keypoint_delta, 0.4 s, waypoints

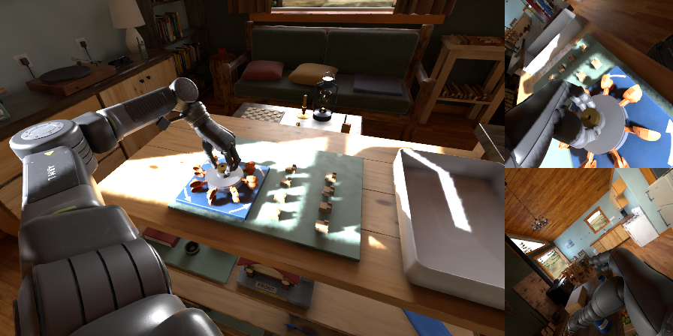R 492 -70 -124, 73 9 68, 68 -24 -70, 96, tips 15 -12 123, 21 106 124, 4 106 125, -13 107 122, -28 104 102. L -109 444 543, -1 100 -1, -91 -1 42, 31, tips 15 -27 124, 24 -71 125, 7 -73 125, -10 -40 66, -21 -39 59. Base. Head 49 38. Camera 531, -3 64 77, 100 4 0

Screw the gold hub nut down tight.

R501500500500500500500501500 L501499501523501501475501499t502475492i499512497m499513496r500500498l500500498 B500500500 E500500
